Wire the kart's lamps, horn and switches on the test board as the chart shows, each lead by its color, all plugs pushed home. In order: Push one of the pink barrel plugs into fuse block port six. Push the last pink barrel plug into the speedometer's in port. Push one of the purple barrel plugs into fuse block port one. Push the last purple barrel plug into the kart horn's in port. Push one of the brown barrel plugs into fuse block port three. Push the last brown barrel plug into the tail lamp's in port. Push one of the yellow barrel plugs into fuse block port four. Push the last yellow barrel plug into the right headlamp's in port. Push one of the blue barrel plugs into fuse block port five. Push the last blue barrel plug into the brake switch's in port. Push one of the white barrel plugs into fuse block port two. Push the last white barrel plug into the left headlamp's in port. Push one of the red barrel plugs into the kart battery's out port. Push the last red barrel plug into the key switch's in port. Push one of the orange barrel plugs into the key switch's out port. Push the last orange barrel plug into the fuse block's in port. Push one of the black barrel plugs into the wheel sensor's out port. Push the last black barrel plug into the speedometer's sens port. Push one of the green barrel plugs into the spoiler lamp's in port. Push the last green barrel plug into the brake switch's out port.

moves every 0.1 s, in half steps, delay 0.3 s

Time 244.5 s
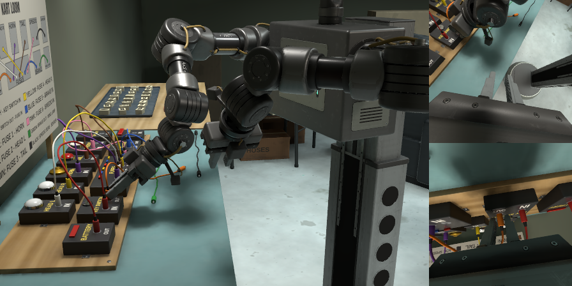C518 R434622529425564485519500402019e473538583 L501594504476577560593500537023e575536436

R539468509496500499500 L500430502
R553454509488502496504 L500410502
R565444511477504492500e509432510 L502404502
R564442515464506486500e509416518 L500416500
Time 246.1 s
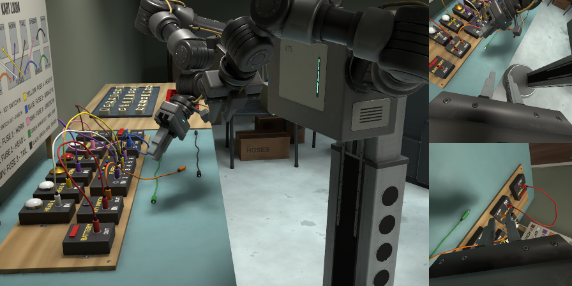C518 R461602542459571443471430434023e454524624 L501569504477577560593500537023e576524438

R527486531484516440500e491520592
R527486531490518439500e495516580
R527486531494518440500e498514573
R527486531500518439500e502508559
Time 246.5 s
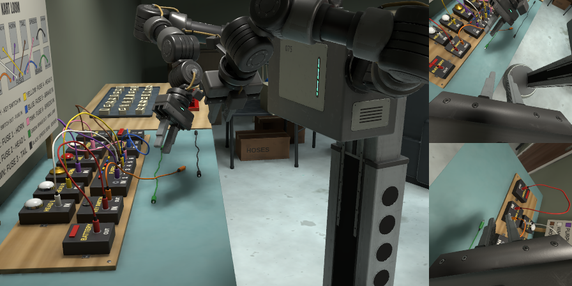C518 R467599547480573435440438449023e450529644 L501569504477577560593499537023e576524438

R527486533504518440500
R525486533508518442500
R523486532511518447500
R520490526511514457500
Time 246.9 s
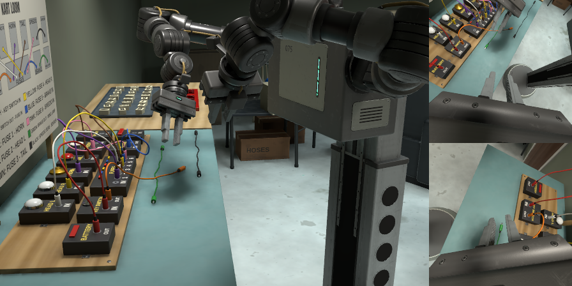C518 R472596553502576435415467459023e450531656 L501569504477577560593499537023e576524438

R515492519509510469500
R509496510505506483500
R503498505503502492500
hold
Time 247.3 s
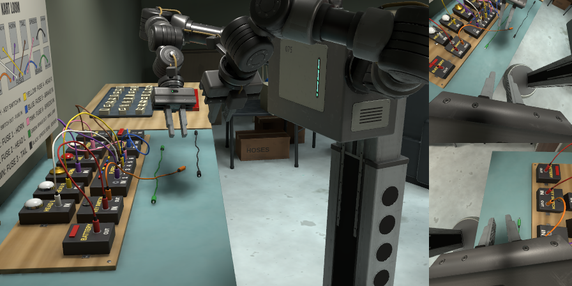C518 R476594559518577439406496467023e451532661 L501569504477577560593500537023e576524438

hold
B499500499
B491500491
B477501476
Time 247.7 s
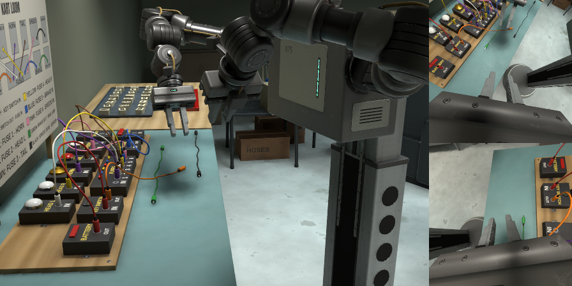C518 R476594559520577440405500468023e451532662 L501569504477577560593499537023e576524438

L503498505 B461501458
R509494510 L508494512 B449502445
R509494510 B443503438
L505496505 B442503436
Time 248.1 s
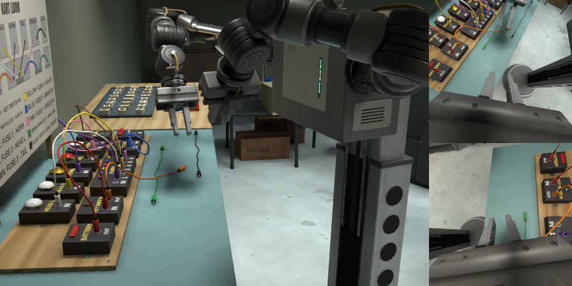C518 R479595565518577439404500472023e457532667 L501570509480576561595499532023e575524440

R498500500500502500500 B448503443
R497502495 B459502456
B473501471
R495502495 L495504495 B490500488
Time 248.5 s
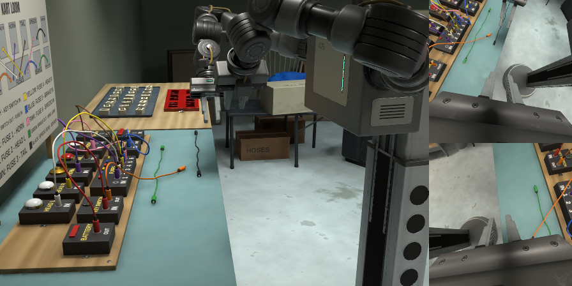C518 R501594597505577436400499492023e501532702 L513569538491577563599500514023e569524455

R493504493500498498500 L493504493 B508500487
B525500473
L490504500 B539499453
R493504507 B549498438
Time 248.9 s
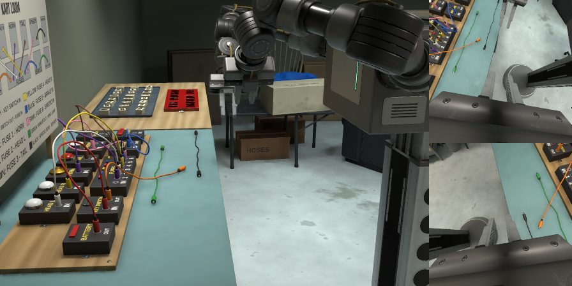C518 R507593604501577436400499498023e512532709 L515568544495577564600500508023e566524459

B556497429
R499500508 L497500508 B558496428
B556496431
B550497440
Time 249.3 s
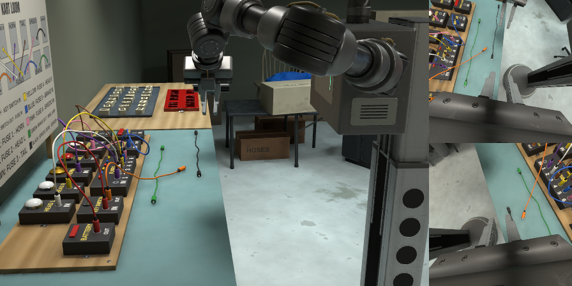C518 R489594620492577437401500513023e511532724 L487569560505577564600500492023e526524468

B538498456
L507496497 B525499471
R507496495 L509496495
R507496493 L510496491
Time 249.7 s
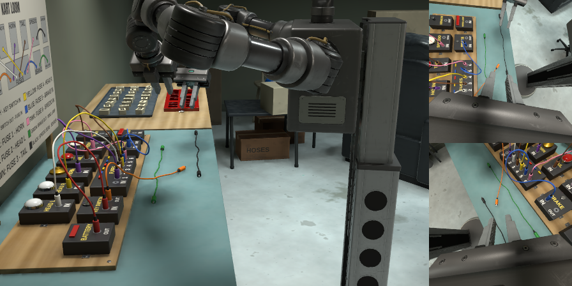C518 R473594642481577439404501530023e513532740 L460569584517577562597499475023e483524485

hold
hold
hold
hold
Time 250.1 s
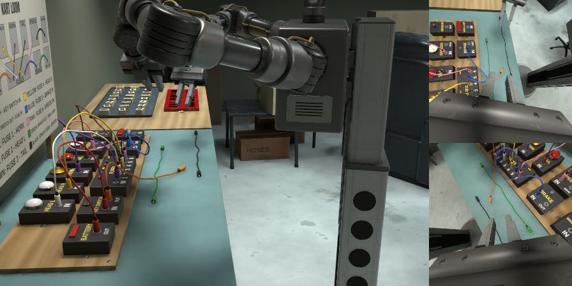C518 R472594644480577439405500532023e513532742 L459569585517577562596500473023e479524488

hold
hold
hold
hold
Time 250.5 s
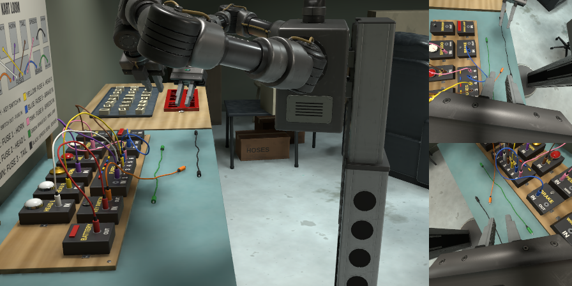C518 R471594644480577439405500532023e513532742 L458569586518577562596499473023e479524488

hold
L501512504498502500500
L507528507498506502500
L512560514493510503500
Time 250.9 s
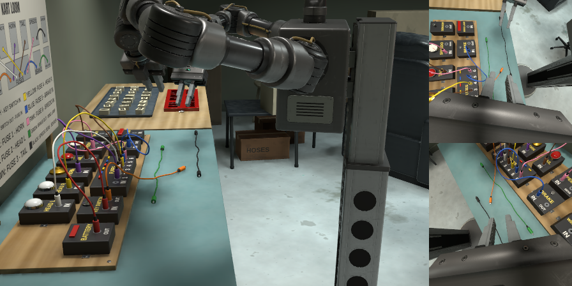C518 R471594644480577439405500532023e513532742 L459569586517577562596499473023e479524488

L514584523491514505500
L518606527489518504500
L521614530489522504500e460532546
L521618530489522506500
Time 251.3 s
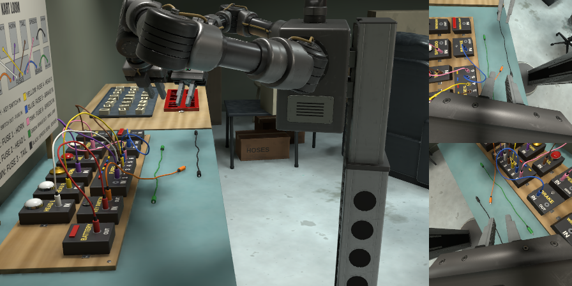C518 R472594644480577439405500532023e513532742 L460579588520579558595500468023e475527491

L521616530489520506500
L521608532491516505500
L521602532491512503500
L519590532493508503500
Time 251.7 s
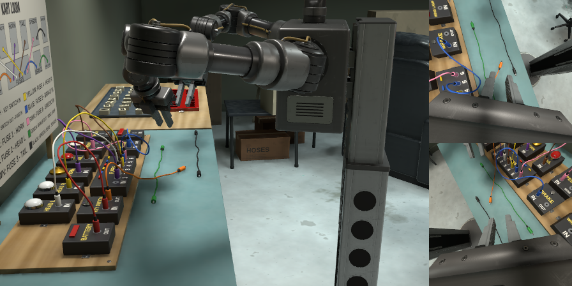C518 R472594644480577439405500532023e513532742 L464598593524583550590500456023e469532498

L517578529495506503500e478540545
L514560523e485530530
L510540516500502502500
L505520507
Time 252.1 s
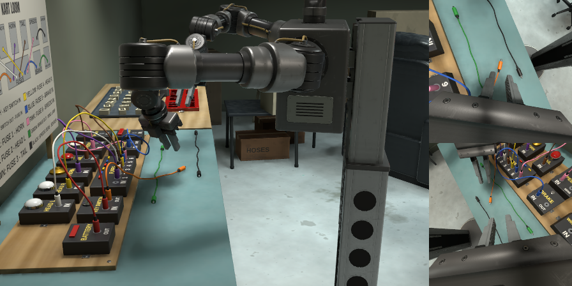C518 R472594644480577439405500532023e513532742 L468619600526586543586499448023e462544511

hold
L500500500
hold
hold
